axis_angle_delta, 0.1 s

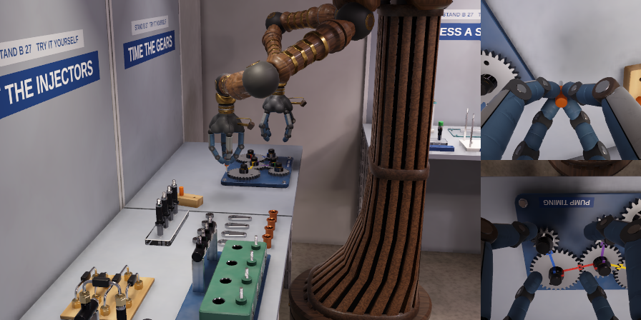R 374 -161 139, 0 1 -100, 70 71 1, 89, tips 0 -55 179, 53 0 179, 0 54 179, -53 0 179. L 530 196 132, 0 0 -100, -34 94 0, 11, tips 0 16 178, 15 0 178, 0 -15 178, -15 0 178. Base. Camera 162 2208 742, 15 -95 -29, -99 -15 0

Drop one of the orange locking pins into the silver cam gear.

right position: -0.2 -6.6 0.2; rotation: -0.87 0.45 -0.17 0.4; gripper: 11.9; thumb: 0.0 -1.5 0.0; index: 1.6 0.0 0.0; middle: 0.0 1.6 0.0; ring: -1.6 0.0 0.0
left position: -3.0 -4.9 0.0; rotation: 0.00 0.12 -0.99 3.0; gripper: 0.0; thumb: 0.0 -0.6 -0.3; index: -1.0 0.0 -0.5; middle: 0.1 0.9 -0.5; ring: 0.9 0.0 -0.5
base: 0.0 0.0 0.0
